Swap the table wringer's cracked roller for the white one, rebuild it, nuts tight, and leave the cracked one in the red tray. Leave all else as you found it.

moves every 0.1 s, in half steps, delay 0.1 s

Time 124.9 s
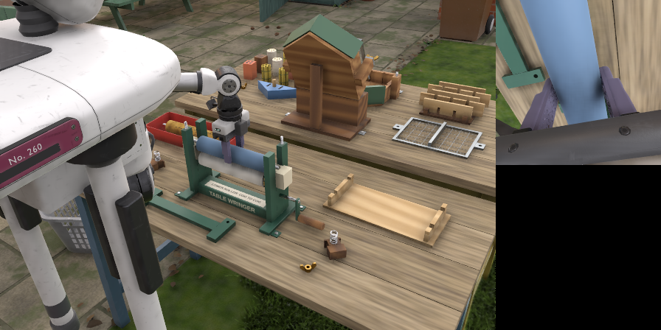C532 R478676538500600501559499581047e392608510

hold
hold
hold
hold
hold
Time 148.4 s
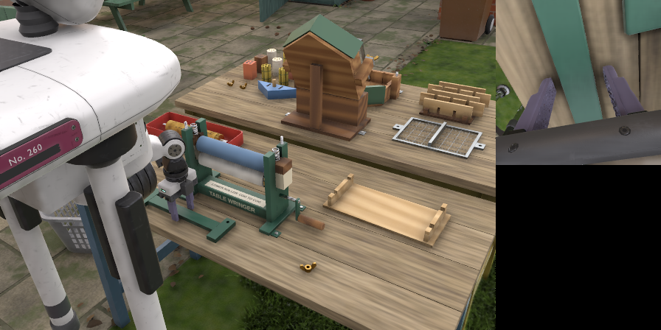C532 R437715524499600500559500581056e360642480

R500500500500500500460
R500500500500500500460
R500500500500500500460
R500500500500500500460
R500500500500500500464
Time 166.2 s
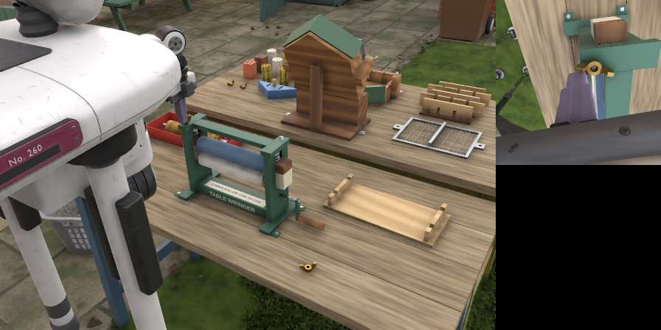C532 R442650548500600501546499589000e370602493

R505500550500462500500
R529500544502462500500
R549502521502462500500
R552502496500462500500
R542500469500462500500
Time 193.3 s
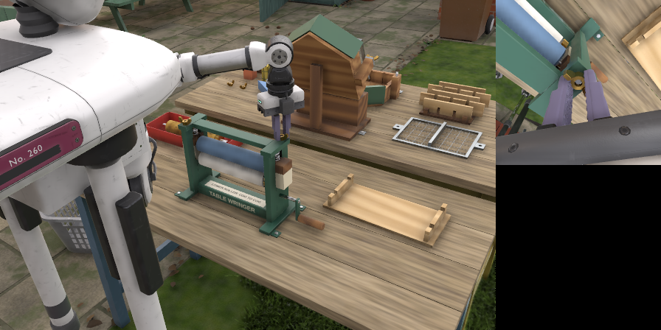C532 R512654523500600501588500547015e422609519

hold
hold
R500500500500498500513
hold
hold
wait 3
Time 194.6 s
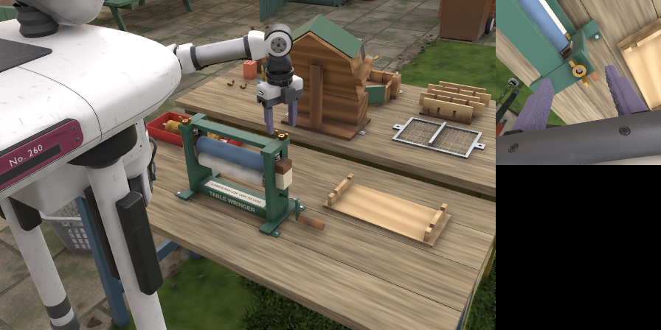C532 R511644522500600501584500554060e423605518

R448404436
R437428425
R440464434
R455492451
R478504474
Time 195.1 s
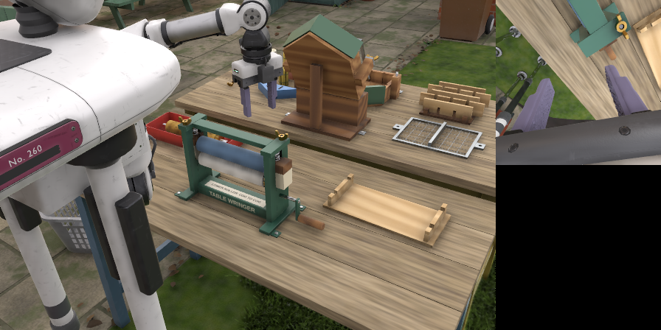C532 R497626506500600502584499554060e411590512

R495504492
hold
R500500500
hold
hold
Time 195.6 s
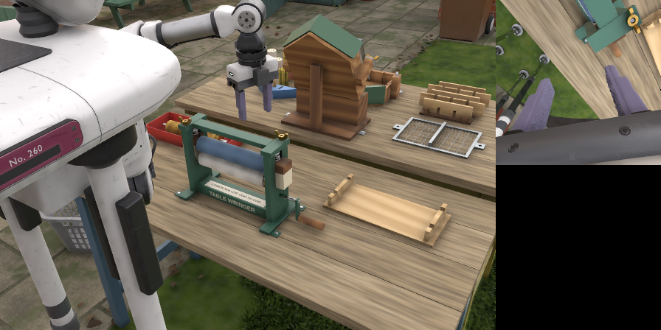C532 R495626504500600501584500554060e408590511

hold
hold
hold
hold
hold
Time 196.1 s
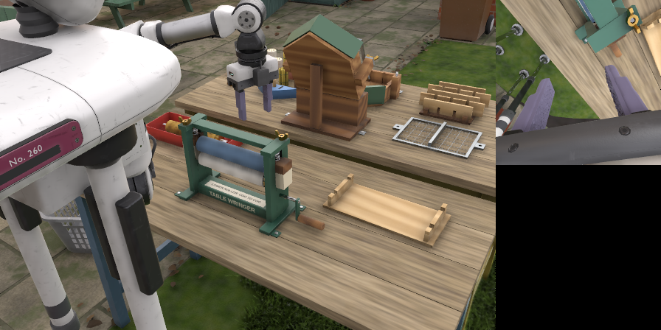C532 R495626504500600501584500554060e408590511

done
